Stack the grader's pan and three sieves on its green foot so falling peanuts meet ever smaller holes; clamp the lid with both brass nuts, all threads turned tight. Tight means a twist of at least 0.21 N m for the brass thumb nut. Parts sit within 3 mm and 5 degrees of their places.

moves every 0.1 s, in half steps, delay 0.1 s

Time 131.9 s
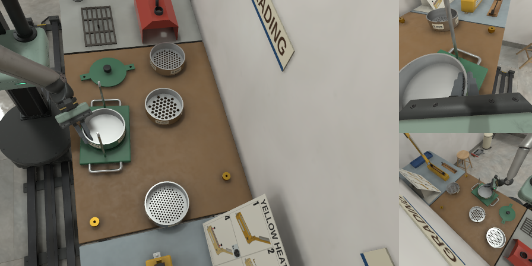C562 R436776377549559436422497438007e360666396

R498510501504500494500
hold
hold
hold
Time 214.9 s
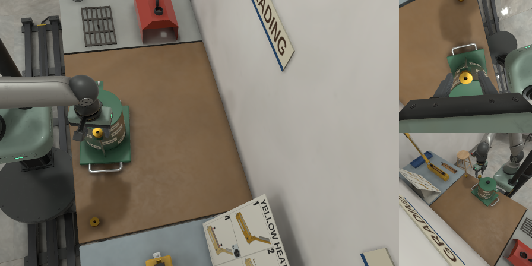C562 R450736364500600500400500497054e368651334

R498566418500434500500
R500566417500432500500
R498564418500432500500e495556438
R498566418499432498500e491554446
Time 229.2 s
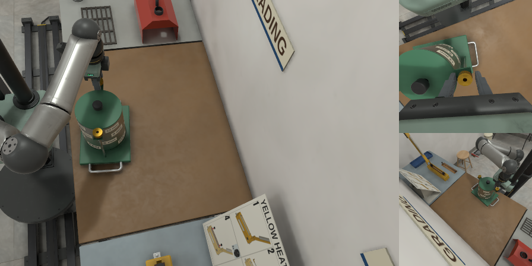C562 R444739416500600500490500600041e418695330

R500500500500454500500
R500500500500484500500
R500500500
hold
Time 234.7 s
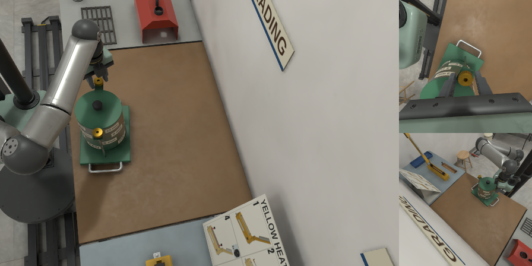C562 R444739416500600500569500572041e418696330

R503500501500384500500e496492501
R500500500500388500500
R499500498500400500500e498496501
R500500500500418500500
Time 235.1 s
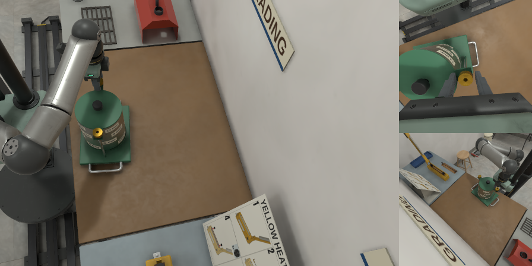C562 R444739416500600500490500600041e419697330

R498498501500452500500
Re500498500
hold
hold
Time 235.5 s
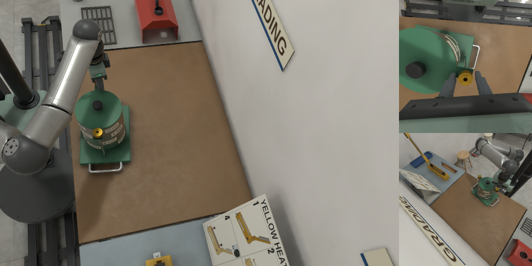C562 R444739416500600500461500592041e419696330

R500502500500534500460
R500500500500572500500e483468500
R500500500500596500500
R498500501500608500500e472448506
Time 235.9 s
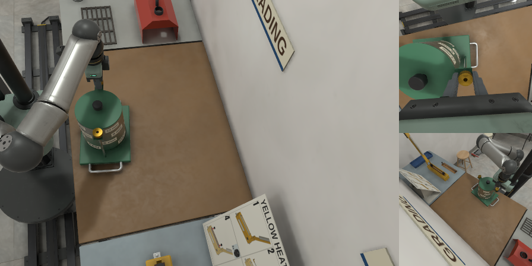C562 R444739416500600500497500600029e417692330

R498500501500614500500
R498500501500616500500e468444511
R498500501498616501500
R498500501500614500500
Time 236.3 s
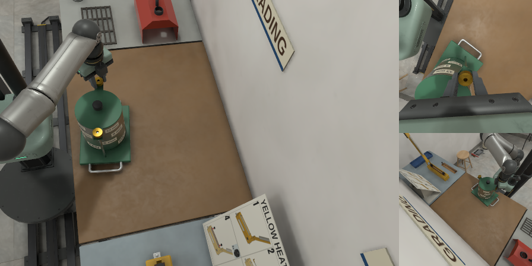C562 R444739416500600500575500566029e410680332

R498500501500614500500
R498500501500614500500e461444529
R498500501500616500500
R498500501500616500500
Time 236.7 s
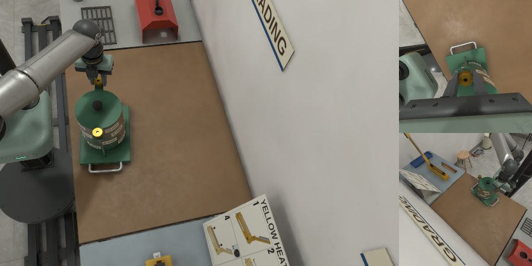C562 R444739416500600500599500484029e401667337

R498500501500614500500
R498500501500614500500
R498500501500616500500
R498500501500616500500
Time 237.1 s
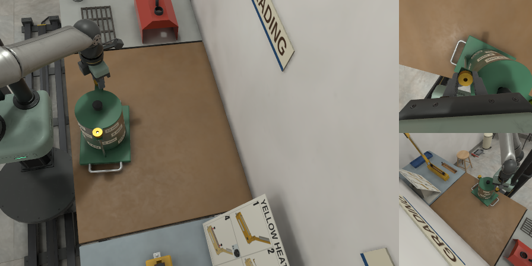C562 R444740416500600500550500413029e392655347

R498500501500614500500e472474535
R498500501500614500500e488490515
R498500501500616500500e498498505
R498500501500614500500e499498503
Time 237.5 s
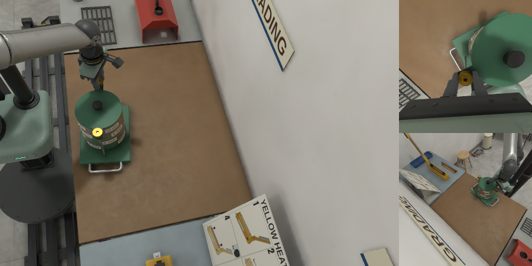C562 R444740416500600500464500407029e385649355

R498500501500614500500e500500500
R498498501500612500500e500500500
R498498501500600500500e500500500
R498498501500576500512e501502497
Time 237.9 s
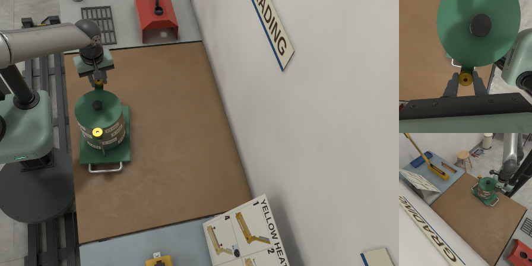C562 R444740416500600500406500467029e385649355

R498498501500512500500
R500500500500448500500
R502502499500410500500e538536452
R500500500500392500500
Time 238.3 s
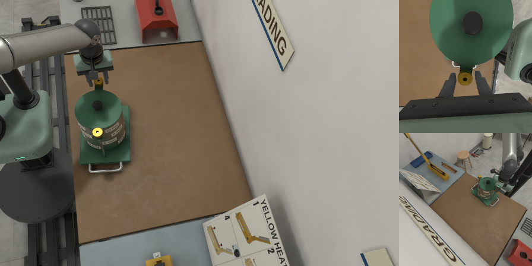C562 R444740416500600500408500461041e387651352

R500500500501386502500
R500500500500384500500
R500502500500384500500e547558458
R500500500500384500500
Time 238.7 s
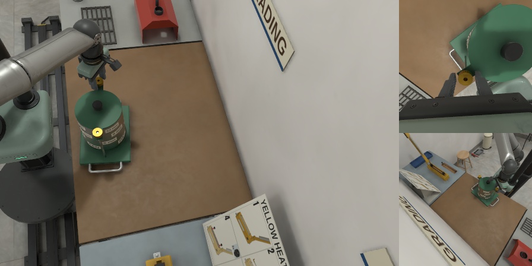C562 R444739416500600500471500404041e397661341

R501500502500384500500
R500500500500386500500e540560475
R500502500500386500500
R500502500500386500500e539562484
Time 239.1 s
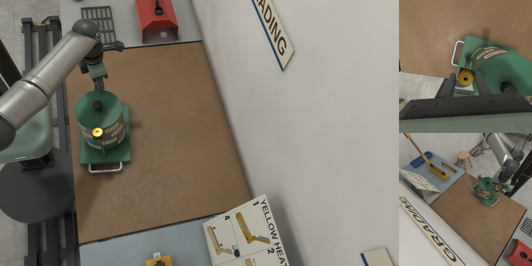C562 R444739416500600500556500417041e406674334

R498500501500384500500
R500500500500384500500e533558492
R500500500500386500500
R500500500498386501500e532554499
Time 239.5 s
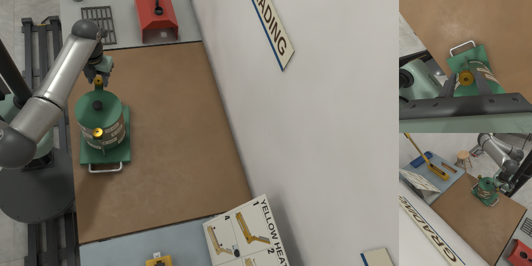C562 R444739416500600500600500492041e414688330

R500500500498386501500e524540502
R501502502500386500500e510516503
R500502500500384500500e500500500
R500500500500384500500e503506501
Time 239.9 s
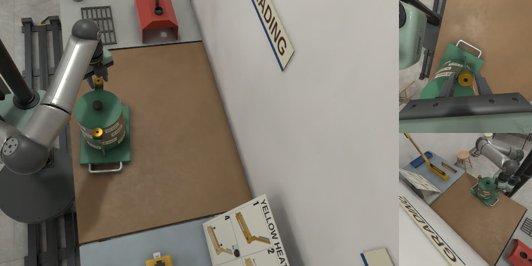C562 R444740416500600500570500572041e419696330

R500500500500386500500e500502500
R500500500500388500500e503504501
R500498500500398500500e498496501
R500500500500418500500
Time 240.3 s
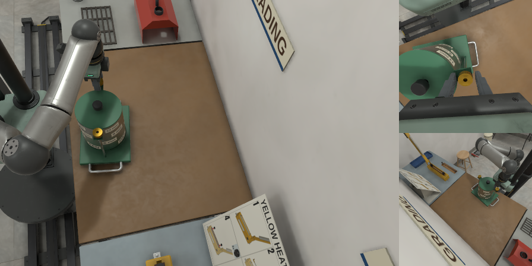C562 R444739416500600500490500600041e419697330

R500500500498454501500
R500500500498484501500
R500500500500498500500
hold
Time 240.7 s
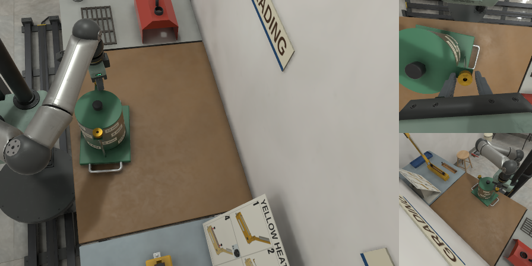C562 R444739416500600500461500592041e419697331

R500500500500506500460
R498500501500534500500
R498500501500568500500
R498500501500594500500e478458499
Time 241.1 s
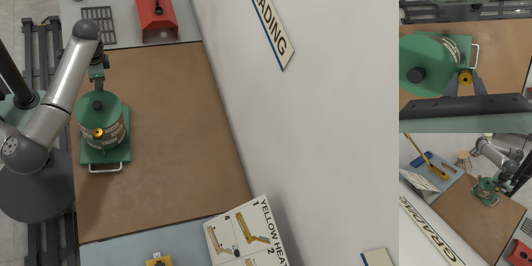C562 R444739416500600500479500598028e418696330

R498500501500610500500
R498500501500614500500
R498500501500616500500e467446508
R498500501500616500500
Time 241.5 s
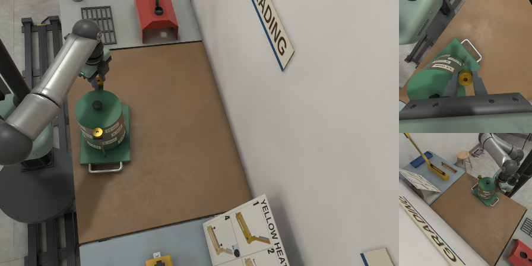C562 R444739416500600500558500582028e413684331

R498500501500616500500
R498500501500616500500e462442520
R498500501500616500500
R498500501500616500500
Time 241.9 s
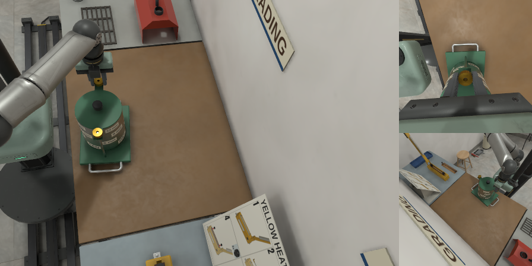C562 R444740416500600500600500506028e405672335

R498500501500614500500
R498500501498614501500
R498500501498616501500
R498500501500616500500e459452546
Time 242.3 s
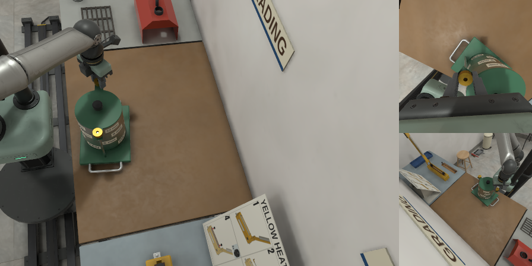C562 R444740416500600500568500426028e395659343

R498500501500614500500
R498500501500616500500
R498500501500616500500e474476535
R498500501500616500500e493494511
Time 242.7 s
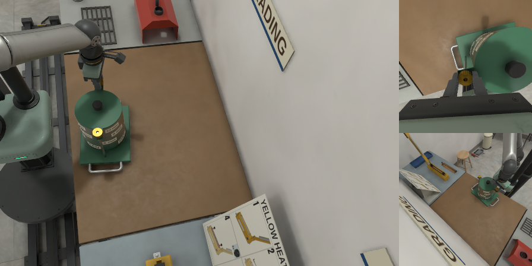C562 R444740416500600500485500401028e386649354

R498500501500614500500e499498503
R498500501500614500500e501500502
R498500501500612500500e499500503
R498500501500600500500e500500500
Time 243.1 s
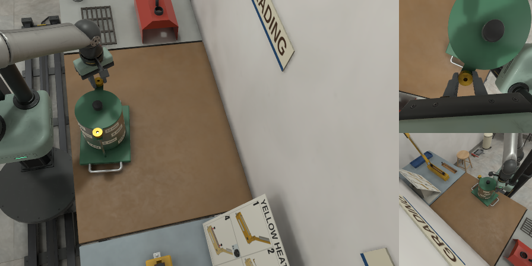C562 R444740416500600500414500449028e385648355

R498500501500576500513e498498505
R498500501500514500500
R500500500500448500500
R501500497501408502500
